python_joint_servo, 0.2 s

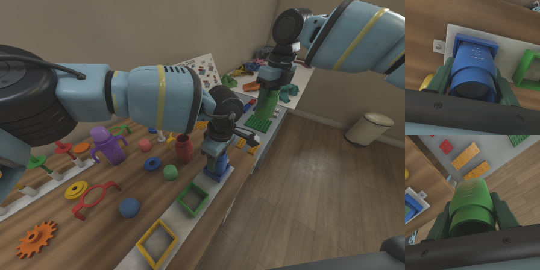R joints 140 37 -100 72 104 -98 11, 603 -284 1050, 0 -2 -100, 39 -92 2, 54. L joints 137 -3 -108 83 -69 74 -54, 463 -88 926, 0 -1 -100, -71 70 -1, 54. Torso joints 383. Base. Head -7 43. Camera 206 -10 1290, 73 -9 -68, -12 -99 0
right.servo_j([2.440, 0.642, -1.752, 1.254, 1.816, -1.712, 0.199])
right.gripper.move(0.054)
left.servo_j([2.385, -0.061, -1.883, 1.443, -1.206, 1.293, -0.943])
left.gripper.move(0.054)
torso.move(0.383)
base.move(0.000, 0.000, 0.000)
head.move(-0.117, 0.750)

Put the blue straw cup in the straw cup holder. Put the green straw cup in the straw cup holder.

right.gripper.move(0.049)
left.gripper.move(0.070)
